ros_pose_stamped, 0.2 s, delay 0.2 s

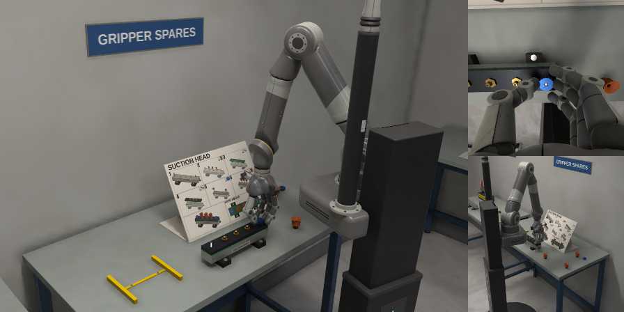R 340 188 942, 0 0 -100, 19 -98 0, 23, tips 0 -24 176, 30 14 176, 0 23 178, -30 15 176. Base. Camera -958 1033 1799, 81 -46 -37, -48 -88 3
pose: {position: {x: 0.3399, y: 0.1875, z: 0.9416}, orientation: {x: -0.996, y: -0.094, z: 0.001, w: 0.002}}
gripper: {position: 0.0232}
thumb: {thumb_x: 0.0000, thumb_y: -0.0238, thumb_z: 0.1758}
index: {index_x: 0.0303, index_y: 0.0141, index_z: 0.1762}
middle: {middle_x: 0.0000, middle_y: 0.0228, middle_z: 0.1783}
ring: {ring_x: -0.0303, ring_y: 0.0150, ring_z: 0.1760}
base: {forward: 0.0000, left: 0.0000, turn_left: 0.000}

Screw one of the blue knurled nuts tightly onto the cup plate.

pose: {position: {x: 0.3411, y: 0.1864, z: 0.9417}, orientation: {x: -0.949, y: 0.314, z: 0.002, w: -0.001}}
gripper: {position: 0.0083}
thumb: {thumb_x: 0.0000, thumb_y: -0.0157, thumb_z: 0.1738}
index: {index_x: 0.0303, index_y: 0.0151, index_z: 0.1762}
middle: {middle_x: 0.0000, middle_y: 0.0157, middle_z: 0.1763}
ring: {ring_x: -0.0303, ring_y: 0.0160, ring_z: 0.1770}
